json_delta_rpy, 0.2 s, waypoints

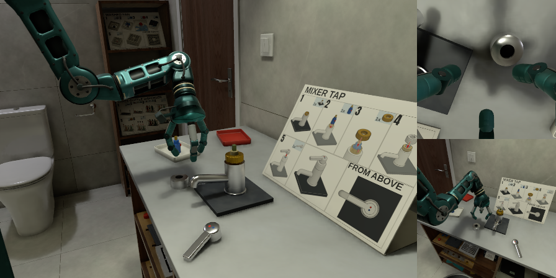R 393 -195 927, 1 0 -100, 46 89 0, 63, tips 0 -40 152, 35 20 153, -34 20 153. Camera -126 -830 1229, 65 70 -31, 72 -69 -4

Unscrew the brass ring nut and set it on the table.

{"arm": {"position": {"x": 14.7, "y": -38.7, "z": 33.3}, "rotation": {"roll": 0.4, "pitch": 0.4, "yaw": -7.3}, "grip": 0.42, "thumb": {"thumb_x": 0.0, "thumb_y": -0.4, "thumb_z": 0.4}, "index": {"index_x": 0.1, "index_y": -0.3, "index_z": -0.1}, "middle": {"middle_x": 0.8, "middle_y": -0.3, "middle_z": -0.7}}}
